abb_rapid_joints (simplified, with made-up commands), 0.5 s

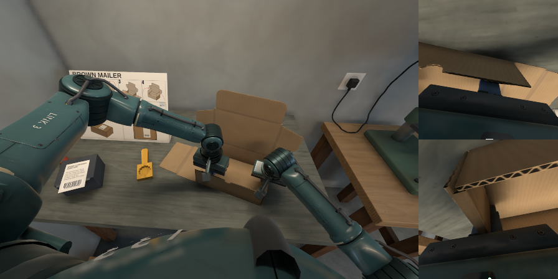R joints 31 16 -50 92 17 -89 55, 490 -90 25, 34 -4 -94, 12 99 1, 9. L joints 83 25 -116 91 81 -61 62, 442 107 32, 0 0 -100, 14 99 0, 0. Torso joints 379. Base. Head 15 46. Camera 107 21 588, 67 18 -72, 26 -96 0
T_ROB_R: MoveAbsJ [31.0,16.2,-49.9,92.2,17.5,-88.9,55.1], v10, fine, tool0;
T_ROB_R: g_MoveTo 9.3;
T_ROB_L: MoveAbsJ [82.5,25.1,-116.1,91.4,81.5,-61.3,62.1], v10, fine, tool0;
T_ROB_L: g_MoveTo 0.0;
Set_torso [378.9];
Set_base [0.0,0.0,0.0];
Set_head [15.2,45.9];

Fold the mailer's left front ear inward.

T_ROB_R: MoveAbsJ [30.8,16.2,-49.9,92.0,17.5,-88.4,55.1], v10, fine, tool0;
T_ROB_R: g_MoveTo 7.4;
T_ROB_L: MoveAbsJ [82.5,25.3,-116.1,92.1,81.2,-61.4,62.7], v20, fine, tool0;
